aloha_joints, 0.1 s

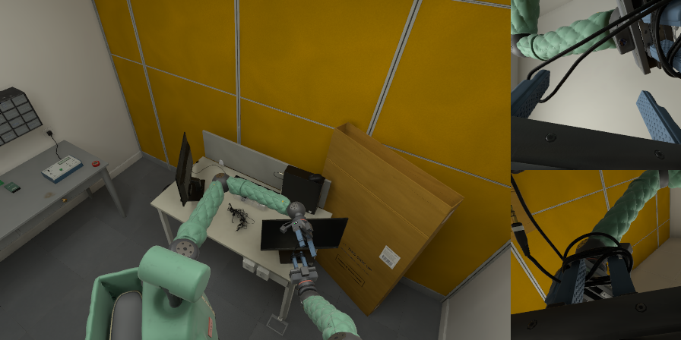R joints 136 12 -146 128 -72 -57 -174, 586 159 597, 9 100 2, -100 9 3, 27. L joints 70 64 -60 123 -18 42 -13, 614 135 681, -10 -99 0, 57 -6 -82, 105. Torso joints 827. Camera 199 -455 1793, 20 69 -69, 97 -25 3
[1.219, 1.125, -1.046, 2.143, -0.314, 0.738, -0.232, 0.95, 2.372, 0.216, -2.552, 2.234, -1.261, -0.988, -3.036, 0.24, 0.827]

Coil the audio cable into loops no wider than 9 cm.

[1.245, 1.123, -1.109, 2.125, -0.280, 0.737, -0.036, 0.96, 2.371, 0.216, -2.553, 2.232, -1.263, -0.988, -3.035, 0.25, 0.828]
